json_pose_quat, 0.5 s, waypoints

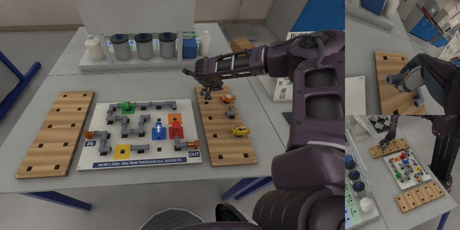R 542 -329 72, 0 0 -100, 51 -86 0, 13, tips 13 20 104, 12 55 106, 5 37 59, -8 34 53, -18 33 48. Base. Head -18 53. Camera 122 -27 557, 58 -19 -79, -31 -95 0
{"arm": {"position": [0.542, -0.329, 0.072], "rotation": [0.001, -0.965, -0.263, -0.002], "gripper": 0.013, "thumb": [0.013, 0.020, 0.104], "index": [0.012, 0.055, 0.106], "middle": [0.005, 0.037, 0.059], "ring": [-0.008, 0.034, 0.053], "little": [-0.018, 0.033, 0.048]}, "base": [0.000, 0.000, 0.000], "head": [-0.320, 0.917]}

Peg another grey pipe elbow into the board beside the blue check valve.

{"arm": {"position": [0.523, -0.128, 0.090], "rotation": [0.003, -0.966, -0.259, 0.002], "gripper": 0.000, "thumb": [0.013, 0.025, 0.104], "index": [0.013, 0.051, 0.105]}}
